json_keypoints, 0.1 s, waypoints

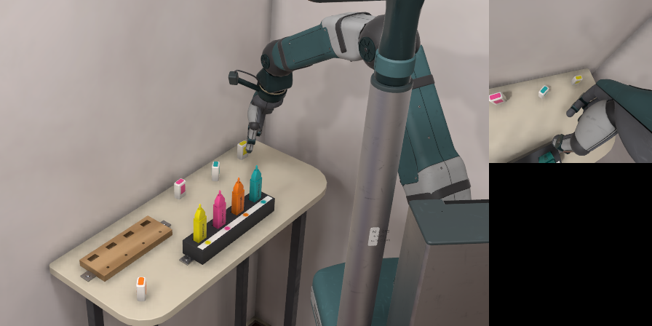R 562 268 135, -36 24 -90, 91 -12 -40, 23, tips 15 21 125, 15 73 126, 7 44 74. Base. Camera -905 455 1083, 82 -10 -56, -10 -99 3
{"arm": {"points": [606.0, 239.8, 243.1, 543.0, 270.8, 143.4, 581.8, 265.8, 126.5], "thumb": [15.3, 20.7, 124.6], "index": [15.3, 73.2, 125.9], "middle": [6.5, 43.6, 73.9]}, "base": [0.0, 0.0, 0.000]}

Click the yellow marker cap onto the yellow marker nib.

{"arm": {"points": [628.5, 210.6, 227.0, 579.2, 275.5, 136.4, 609.8, 255.9, 115.5], "thumb": [15.1, 20.5, 124.6], "index": [15.3, 73.3, 125.9], "middle": [6.5, 43.5, 73.5]}, "base": [0.1, 0.0, 0.000]}
